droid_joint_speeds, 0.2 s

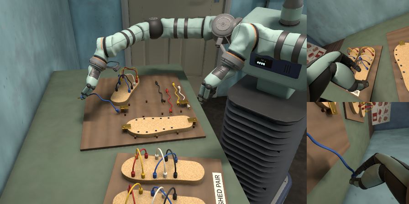R joints 56 80 -39 78 95 -48 -34, 658 -483 114, 42 -42 -81, 70 71 -1, 0, tips 12 31 105, 13 49 105, 6 38 53. L joints 114 41 -76 105 99 -91 121, 509 -55 215, -5 -20 -98, -100 6 4, 15, tips 12 -20 105, 13 -59 105, 6 -36 62. Torso joints 172. Base. Camera 1087 258 632, -62 -56 -56, -67 74 0

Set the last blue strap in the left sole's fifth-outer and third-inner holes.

[0.29, 0.22, -0.08, 0.28, 0.14, -0.60, 0.93, 1.00, 0.000, 0.000, 0.000, 0.000, 0.000, 0.000, 0.000, 0.000, 0.000, 0.00, 0.00, 0.00, 0.00, 0.00, 0.00, 0.00, 0.81, 0.000, 0.000, 0.000, 0.000, 0.000, 0.000, 0.000, 0.000, 0.000, 0.000, 0.000, 0.000, 0.00]
